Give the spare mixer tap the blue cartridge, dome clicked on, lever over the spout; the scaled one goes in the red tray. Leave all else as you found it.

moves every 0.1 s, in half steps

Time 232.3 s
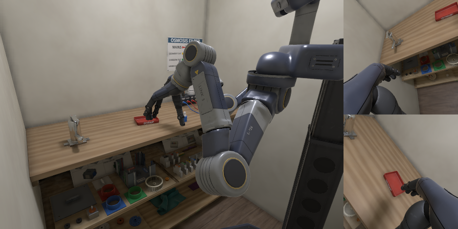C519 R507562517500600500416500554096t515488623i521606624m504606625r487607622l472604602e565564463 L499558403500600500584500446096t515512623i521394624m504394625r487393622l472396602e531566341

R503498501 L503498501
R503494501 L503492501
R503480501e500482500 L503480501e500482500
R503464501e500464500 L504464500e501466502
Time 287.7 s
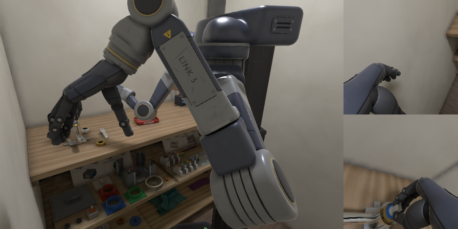C519 R379586480492600495401491486005t515534624i525556626m506552625r490543556l478542551e474571465 L467539335500600500599500512096t515512623i521394624m504394625r487393622l472396602e531548308

R511484499t500497500i500504500m500505500
R523466497500498500500t500492500i500509499m500511500r500499502l500499501
R561468490501496497500t500485500i500516499m500519500r500500504l500499503
R599484481503492496500t500479500i498522498m500524499r500499504l500499503
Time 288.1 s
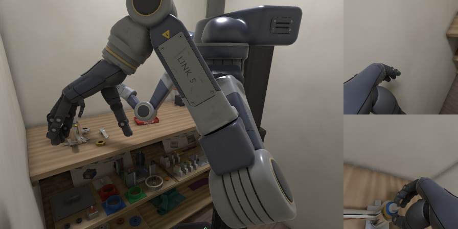C519 R385582480492600495401492485028t515526624i525567625m505572627r490542558l478541552e475573464 L466539335500600500599500512096t515512623i521394624m504394625r487393622l472396602e531548308

R618518470503488494500t500477500i498524499m501525495r501497504l501499506e576548493
R616554471504486491500t500486500i499515500m502515498r500498504e594552501
R588590482504488491500i500506501m501506501r500498504l500500503
R556612490505490493500m501496502r500500502l500500502
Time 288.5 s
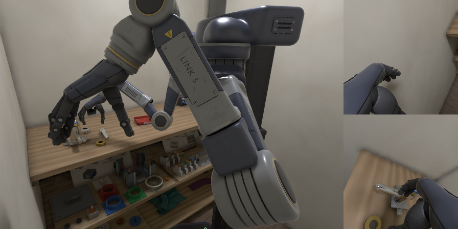C519 R408592474497600498403497476071t515506624i524589625m506593624r490540563l478540558e495584466 L467539335500600500599500512096t515512623i521394624m504394625r487393622l472396602e531548308

R530604497503492494500m500495501r500500502
R513580500
R505542502499498498500r500501502l501499501
R503512501500498500500
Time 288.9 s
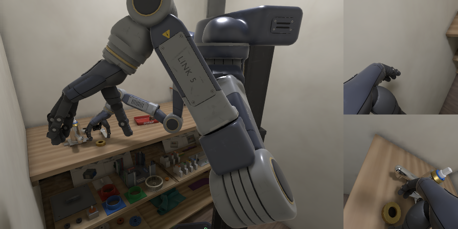C519 R412610473500600500404500472068t515505624i524588626m506589625r490540565l479539559e506587470 L466539335500600500599500512096t515512623i521394624m504394625r487393622l472396602e531548308

R503500501
hold
R501502502t500504500i500497500m500496500
R502514504t500505500i500496500m500495500
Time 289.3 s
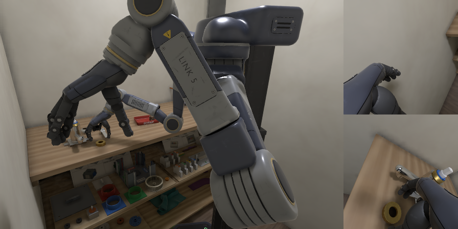C519 R412610473500600500404500472067t515506624i524588626m506588625r490541566l479539560e506587470 L467539335500600500599500512096t515512623i521394624m504394625r487393622l472396602e531548308

R504528503m500495500
R504532503t500504500i500496500m500495500
R501530502t500504500i500496500m500495500
R501518502t500504500i500496500m500495500
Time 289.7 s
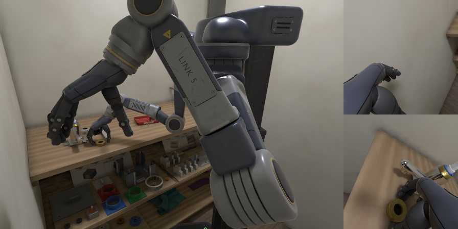C519 R412617473500600500404500472055t515512624i524583626m506581625r490541566l479539560e509588471 L467539335500600500599500512096t515512623i521394624m504394625r487393622l472396602e531548308

Rt500504500i500495500m500495500
Rt500504500i500495500m500495500
Rt500504500i500495500m500495500
Rt500504500i500494500m500495500
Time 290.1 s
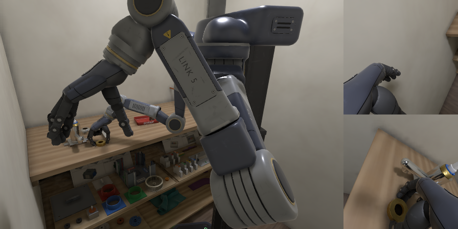C519 R412617473500600500404500472047t515515624i524579626m506575625r490541566l479539560e509588471 L467539335500600500599500512096t515512623i521394624m504394625r487393622l472396602e531548308

Rt500504500i500494500m501500500
Rt500499500i500494500m500501500
Rt500499500i500493500
Ri499493500
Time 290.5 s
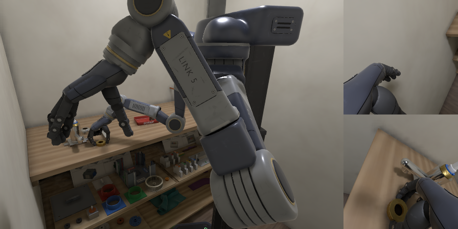C519 R412617473500600500404500472045t515515625i524574626m506575625r490541566l479539560e509588471 L467539335500600500599500512096t515512623i521394624m504394625r487393622l472396602e531548308

Rt501508499i499496499m500496499r500500499l500500499
Rt502521496i499491497m500491497r500500497l500500498
Rt503532492i498486496m500486496l500500497
R504498503t502532492i498484496m499486496r500500497l501500497
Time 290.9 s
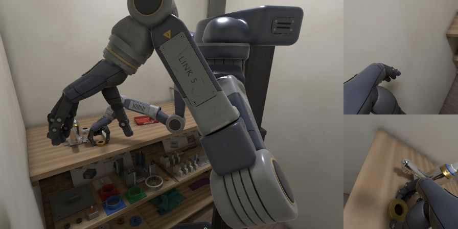C519 R412617473500600500404500472041t515518624i524573625m506573625r490540564l479539558e509588471 L467539335500600500599500512096t515512623i521394624m504394625r487393622l472396602e531548308

R502490504i498483496m499485496r500500497
R496460502500494500500t502531491r500500497l501501497
R490426503500486500500m500485495r500500497
R472400506500474500500t503532491r500500497l500500498
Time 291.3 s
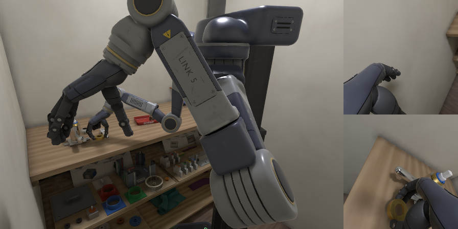C519 R411606474500600500406500465039t515518624i524572625m506573625r490540560l479540554e504587469 L467539335500600500599500512096t515512623i521394624m504394625r487393622l472396602e531548308

R451388511500464500500l500500498
R433390511500458500500r500501497l500500498
R420400516500454500500e358416506
R408414520500456500500
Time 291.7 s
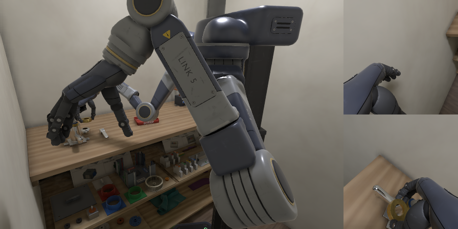C519 R394583476500600500423500437040t515518624i524572625m506573625r491541557l479540552e475574468 L466539335500600500599500512096t515512623i521394624m504394625r487393622l472396602e531548308

R406436519500462500500r499501499l500501499
R423480514498470501500
R447524511498480501500
R473548505499490503500r500501499l500501499
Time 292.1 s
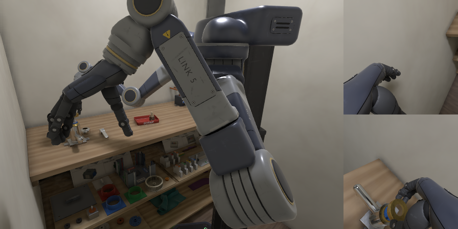C519 R379582479501600500437501422040t515518624i524572625m506573625r490542556l479541551e459557475 L466539335500600500599500512096t515512623i521394624m504394625r487393622l472396602e531548308

R494550501
R502532499
hold
R503500501
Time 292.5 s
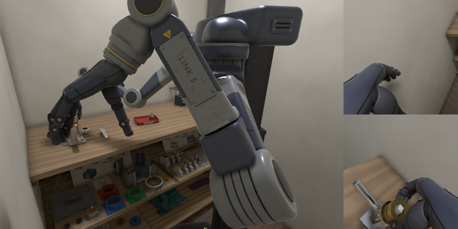C519 R379587479500600500438500422040t515518624i524572625m506573625r490543556l478542551e460559476 L467539335500600500599500512096t515512623i521394624m504394625r487393622l472396602e531548308

hold
R503500501
R504504498502500504500
R505508497503500505500
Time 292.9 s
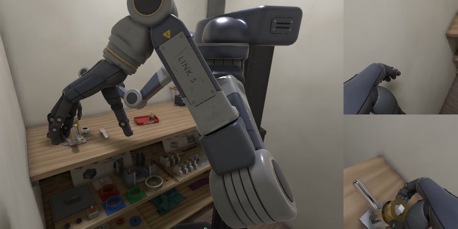C519 R379588478498600501437500422040t515518624i524572625m506573625r490543556l478542551e461560476 L466539335500600500599500512096t515512623i521394624m504394625r487393622l472396602e531548308

R504512500502500504500
R503510501501506502500
R503506501501536502500
R500506500500568500500
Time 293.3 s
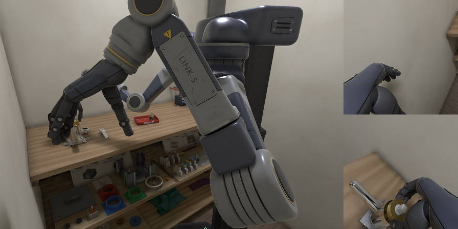C519 R379590478497600502424499435039t514518624i525571625m506573625r490543556l478542551e464564473 L467539335500600500599500512096t515512623i521394624m504394625r487393622l472396602e531548308

R500506500500588500500e544538451
R501504502500598500500
R503504501500600500500
R503506501500600500500
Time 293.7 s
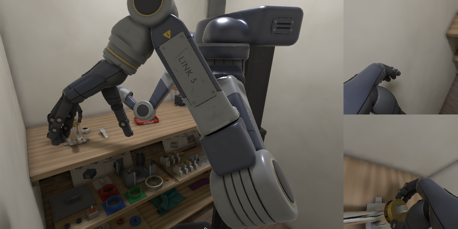C519 R379590478499600503400499501039t513518624i525571625m506573625r490543556l478542551e473571463 L466539335500600500599500512096t515512623i521394624m504394625r487393622l472396602e531548308

R503504501500594500500
R503504501500582500500
R503504501500552500500t506531491
hold
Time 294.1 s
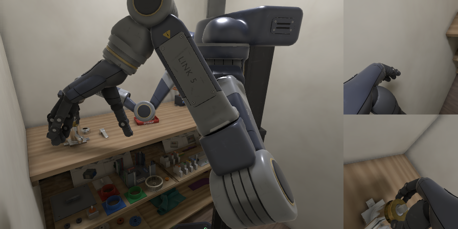C519 R379590478500600503412499548039t513518624i525572625m506573625r490543556l478542551e474569457 L466539335500600500599500512096t515512623i521394624m504394625r487393622l472396602e531548308

hold
hold
R493508508497500499500t503516497i498491498m500492498
R478510514494500501500t499500500i500499500m500499500
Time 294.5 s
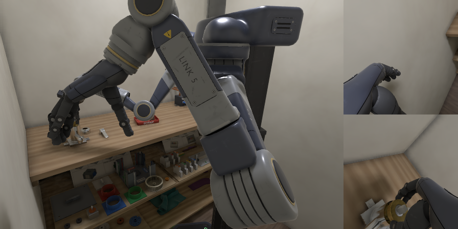C519 R378590479500600502412500548041t514514624i524569625m505571624r490543556l478542551e473569457 L467539335500600500599500512096t515512623i521394624m504394625r487393622l472396602e531548308

R457508500494496501500t499500500i500503500m500503500
R438506490498490501500t500503500i501507501m500506501
R431502508501488502500t502507500i501507501m500507501
R444500539501488502500t499506500i500509500m500509501r500499502l500499501
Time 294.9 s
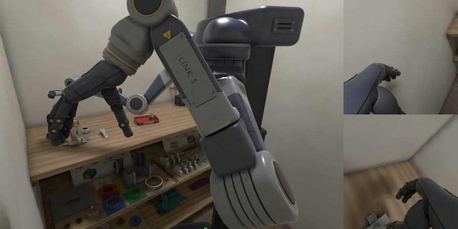C519 R365591478501600500409500542053t518509625i525576626m505577625r490542556l478541551e466562459 L466539335500600500599500512096t515512623i521394624m504394625r487393622l472396602e531548308

R480498561499486503500t496499499i499513499m500512500r500497503l501498505
R517498561498486501500m501508500r500498506l500499504
R550500539500486500500t494492500i499506500r500499504l500499503e524528503
R567502507500486500500t494488500r500500503l500499504
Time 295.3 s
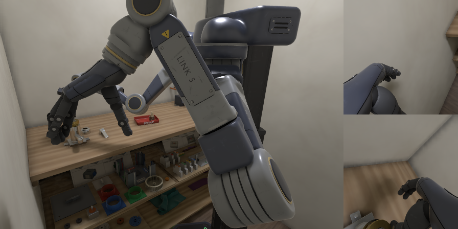C519 R369591489500600500405500533058t511514624i524588625m506587625r490540561l478540555e465563463 L466539336500600500599500512096t515512623i521394624m504394625r487393622l472396602e531548308

R556504465500486500500t498485500m500501500r500500502l501499504
R530502438500486500500t503488500i500499500r500500502l501500504
R492500434500486500500t505495500r500500502
R459500449500486500500t506500500r500500502
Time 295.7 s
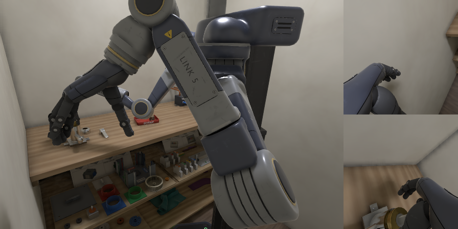C519 R372591476500600500402500522075t513497624i524587625m506587625r490540564l479539559e471568460 L467539335500600500599500512096t515512623i521394624m504394625r487393622l472396602e531548308

R445498487500488500500t504504500r500500502
R446498522500488500500t501506500
R470498550500488500500t498507501
R501498565500486500500t493507501
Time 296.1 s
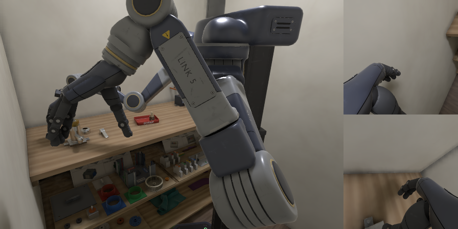C519 R363591479500600500401500513063t526509624i524587625m506587625r490540566l479539560e463560463 L466539335500600500599500512096t515512623i521394624m504394625r487393622l472396602e531548308

R537500555500486500500t490502500
R564504529500486500500t487494500
R568506486500484500500t491485499
R551504447499484498500t497483500
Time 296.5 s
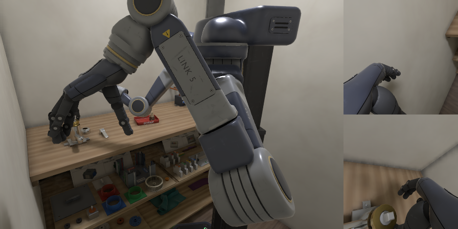C519 R373591483500600500400500503064t507509624i524587625m506587625r490540566l479539560e468566465 L467539336500600500599500512096t515512623i521394624m504394625r487393622l472396602e531548308

R511502433499486498500t503488499
R475500436500488500500t506494500e485480481
R448500467500488500500t507501501
R437498502500486500500t505507501
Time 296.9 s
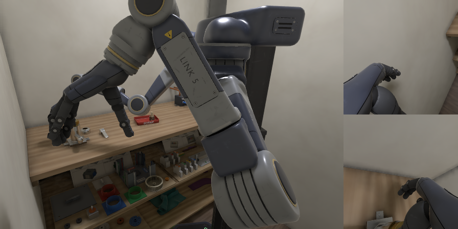C519 R367591472501600500400501493077t519495624i524587625m506587625r490540566l479539560e466564462 L467539334500600500599500512096t515512623i521394624m504394625r487393622l472396602e531548308

R457498542499488503500t500509501
R487498564499488503500t495510500
R525500564501486502500t490506500
R556504540500484500500t488496500
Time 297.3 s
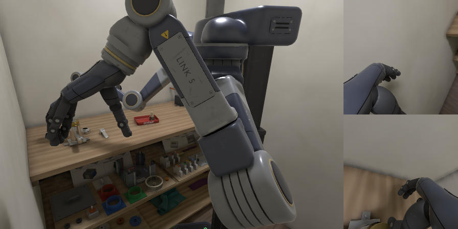C519 R364590480499600500401499486053t521519624i524587625m506587625r490540566l479539560e462560467 L466539335500600500599500512096t515512623i521394624m504394625r487393622l472396602e531547308

R568506475499484498500t490487500
R569506417499484498500t497482500
R585504429499486498500t508483501
R591502483499488498500t520496503
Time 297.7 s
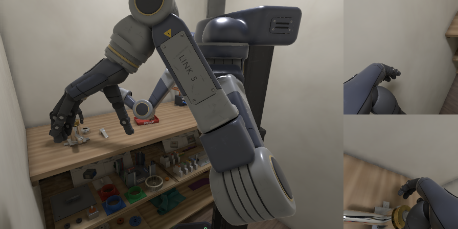C519 R382591473499600500403500474071t508501623i524587625m506587625r490540566l479539560e472570463 L467539336500600500599500512096t515512623i521394624m504394625r487393622l472396602e531548308

R545502562500488500500t510501501
R486502605499486498500t505505501e458474541
R438502574499488498500m499495500
R423502505499490498500m499495499
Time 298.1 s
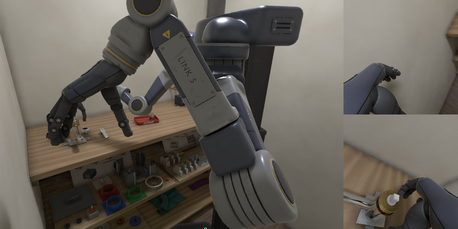C519 R376592485500600500407500464068t515505624i524588625m506588625r490540566l479539560e467567469 L466539335500600500599500512096t515512623i521394624m504394625r487393622l472396602e531548308

R467498431500488500500m500499500
R529496398501488502500
R577496440501488502500t504503500
R584496509501486502500t506509501
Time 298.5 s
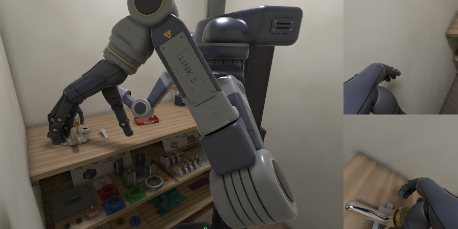C519 R383591473500600501410500456067t515505624i524587625m506587625r490540566l479539560e470569465 L467539335500600500599500512096t515512623i521394624m504394625r487393622l472396602e531548308

R531500579499486498500t501503500
R471502602497488499500
R460502549499490498500t499499500
R482502476500490500500m499495499e484482491
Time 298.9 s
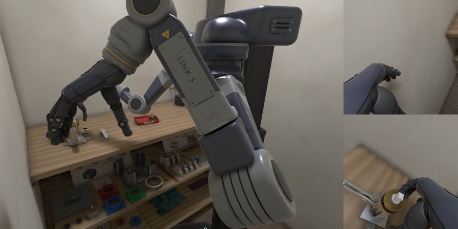C519 R379592483501600500415500447067t515507624i524588625m507588625r490540566l479539560e466566472 L466539336500600500599500512096t515512623i521394624m504394625r487393622l472396602e531548308

R497498456501492502500i499496500m500499500
Ri500499500
R504498498500500500500
Ri500501500
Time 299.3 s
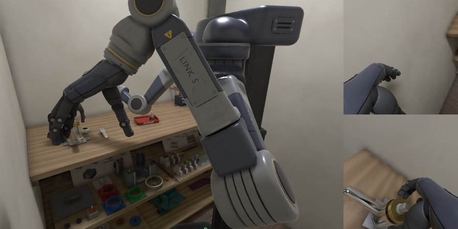C519 R379591479500600500416500445066t515506624i524587625m507587625r490540566l479539560e466566469 L467539335500600500599500512096t515512623i521394624m504394625r487393622l472396602e531548308

hold
hold
R502498504
R501498502
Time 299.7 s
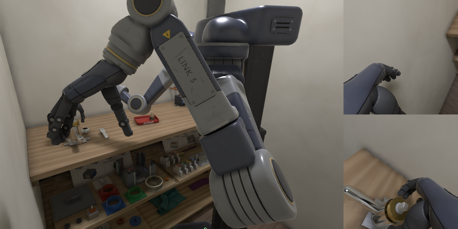C519 R379591479500600500416500445067t515506624i524587625m507587625r490540566l479539560e466565470 L466539335500600500599500512096t515512623i521394624m504394625r487393622l472396602e531548308

R501500502
hold
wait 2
Rt500508500i500491500m500492500
Rt500512500i500487500m500488500
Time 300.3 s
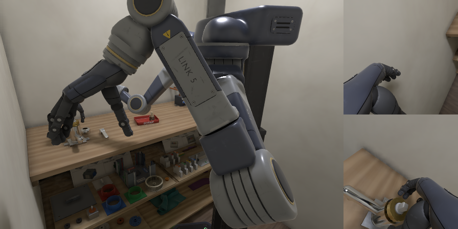C519 R379592479500600500416500445063t515507624i524585625m507586626r490540566l479539560e466565470 L466539335500600500599500512096t515512623i521394624m504394625r487393622l472396602e531548308

Rt500512500i500488500m500488500
Rt500510500i500495500
Rt500499500m500494500
Rt501507499i500495500m500496499
Rt502526493i499486497m499487495r500501498l500500498
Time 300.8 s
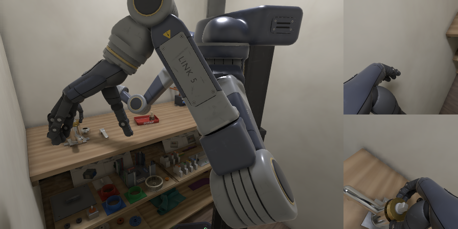C519 R379592479500600500416500445043t515517624i524574626m507574626r490540566l479539560e466565470 L466539335500600500599500512096t515512623i521394624m504394625r487393622l472396602e531548308

Rt504543485i498478494m499480492r500500497
R503498501500518500500t505546482i497476493m499478491r500500497l501500497
R503498501500552500500t506547480i497474492m499476490r500500497
R503498501500578500500m499475490r500500497l501501497
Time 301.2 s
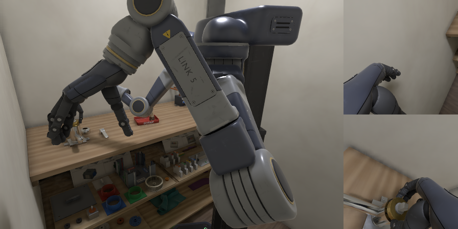C519 R379592479500600500405500468039t514519624i524573625m505573625r490540562l479539557e469568467 L466539335500600500599500512096t515512623i521394624m504394625r487393622l472396602e531548308

R501498502500592500500t506544482i497475492m500477491r500500497
R501498502500594500500t505539486i497478494m500480493r500500497l500500498
R502498499501588502500t505533490i497482496m500483495r500501497l500500498
R500498500503564501500t504527493i498485497m499486496l500500498
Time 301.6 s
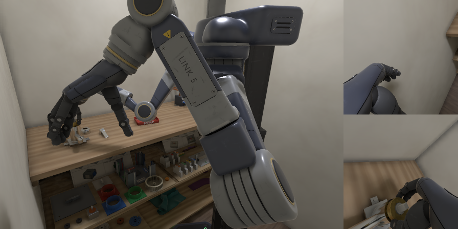C519 R379592479500600499404500528040t514519624i524573625m506573625r490540559l479540554e475570459 L467539335500600500599500512096t515512623i521394624m504394625r487393622l472396602e531548308

R500498500502530499500t504522495i498487498m500488497r500501498l500501498
R500498500500508500500t503518496i499489498m500490497l500501498
Rt503516497i499490498m500491498r499501499
Rt503519497l500501499
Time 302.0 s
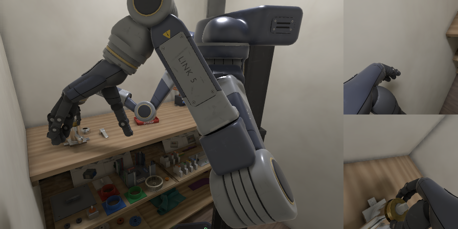C519 R379592479500600500408500540041t514517624i524573626m506573626r490542557l478541551e475570458 L466539335500600500599500512096t515512623i521394624m504394625r487393622l472396602e531548308

R497498520t502510499i499495499m500495499
R488496554t500501500i500501500m500501500r501499500l500500501e477486512
R473496535500494500500t499501499i500503500m500503500
R456498456501480502500t499502500i500506501m500507501
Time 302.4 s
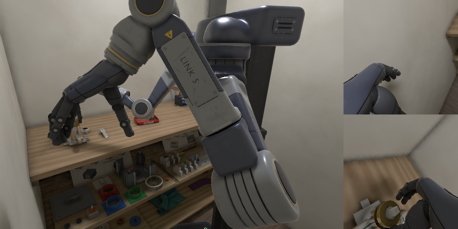C519 R376592484501600500407501536051t507507624i524574625m506573625r491541557l478541552e471568459 L467539335500600500599500512096t515512623i521394624m504394625r487393622l472396602e531548308

R485498413501470502500t503502500i500505500m500506500
R546496425499468503500t513507501i500508500m500508500r500500502l500500501
R574500499500470500500t508502501i500512500m500512500r499499504
R557498580499468498500t502496500i500509500m500509500r499499507l501497503
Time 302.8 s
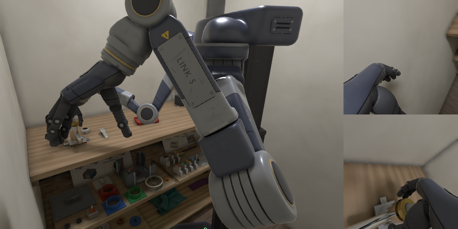C519 R383591474499600501401499513065t516508624i524585626m507591626r490540560l478541553e477572458 L466539334500600500599500512096t515512623i521394624m504394625r487393622l472396602e531548308

R502500606499468498500m500503499l500499503
R440504566499470498500m499494499r500501503
R429500486498468501500i499497500r500500502l500500502
R470496411500468500500r500500502
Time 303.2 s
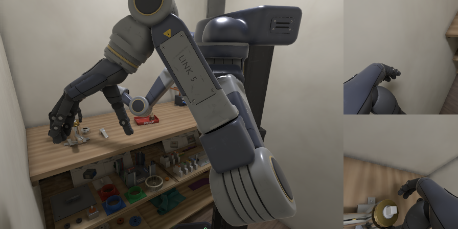C519 R373592482501600500401501489069t511503624i524587626m506588625r490540564l478540556e468567465 L466539336500600500599500512096t515512623i521394624m504394625r487393622l472396602e531548308

R531498406501468502500r500500502l501500502
R580496454499468503500t509507501e548538483
R571498534500468500500l500500502
R512500598499468498500t501502500
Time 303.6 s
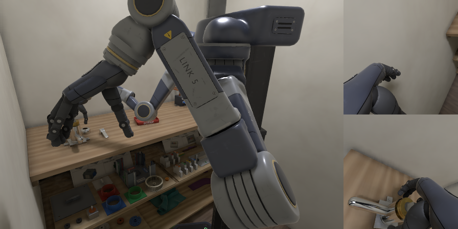C519 R385591475500600501405500468066t515506624i524587625m507588625r490540566l479540558e474572464 L467539334500600500599500512096t515512623i521394624m504394625r487393622l472396602e531548308

R471502586499468498500
R470504512499470498500t499500500m499493500
R485500460500476500500i499494500m500498500
R498496467i500498500
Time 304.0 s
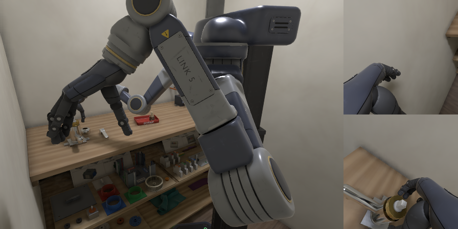C519 R379592480500600500415500447065t515507624i524587625m507587625r490540566l478539559e466566470 L466539336500600500599500512096t515512623i521394624m504394625r487393622l472396602e531548308

Ri499500500
Ri500501500
hold
Rt500509500i500491500m500492500
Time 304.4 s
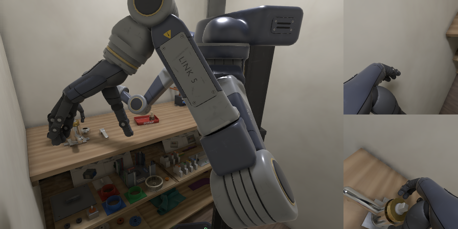C519 R379592479500600500415500447065t515507624i524587625m507587625r490540566l478539559e466566469 L467539335500600500599500512096t515512623i521394624m504394625r487393622l472396602e531548308

Rt500513500i500488500m500488500
Rt500512500i500488500m500488500
Rt500502500i500497500m500496500
Rt501510499i500496500m500497499r500500499
Rt503528493i499488497m499489496r500500497l501500498
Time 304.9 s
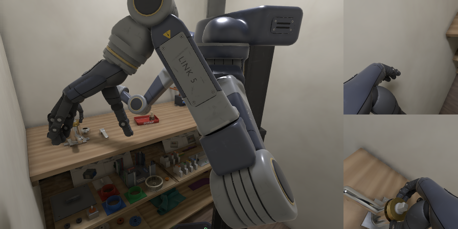C519 R379592479500600500415500447044t515517624i524576625m507575625r490540566l478539559e466566469 L467539335500600500599500512096t515512623i521394624m504394625r487393622l472396602e531548308

Rt505544484i498479495m499481493
Rt505544482i498478494m499481493r500500497l501501497
R500498500498518501500t505547480i497474493m500477492r500500497
R500498500500552500500l501500498
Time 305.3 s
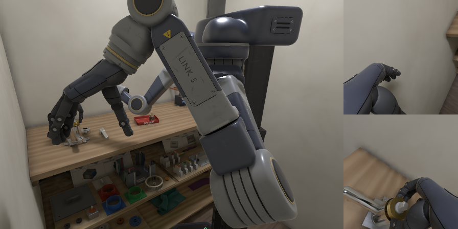C519 R379592479500600500413500451039t514520624i524574625m506573624r490540562l479540556e467566469 L467539335500600500599500512096t515512623i521394624m504394625r487393622l472396602e531548308

R500498500500578500500r500500497l500500498
R501498502500592500500t508542484i497478494m499480493l500500498
R501498502501594502500t511536488i497483495m498484495r500501497l500500498e524506453
R500498504503590501500t513528493i497487497m498487497r500501497l500501498
